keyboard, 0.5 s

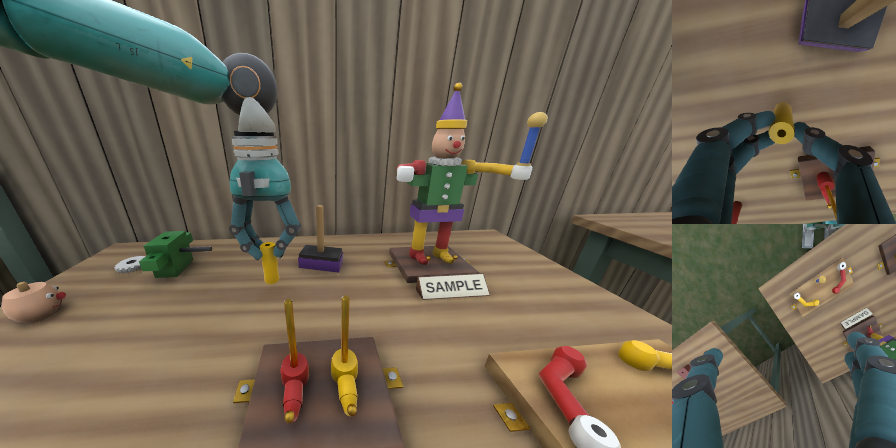R 480 -164 135, 0 100 0, -91 0 42, 126, tips 0 -75 146, 12 74 147, -12 74 147. L -113 181 334, 0 100 0, 99 0 -15, 16, tips 0 17 145, 12 -17 147, -12 -15 146. Base. Head 25 22. Camera 1058, 0 38 93, 100 0 0

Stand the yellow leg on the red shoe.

L> d33 r68 s79 e16 x15
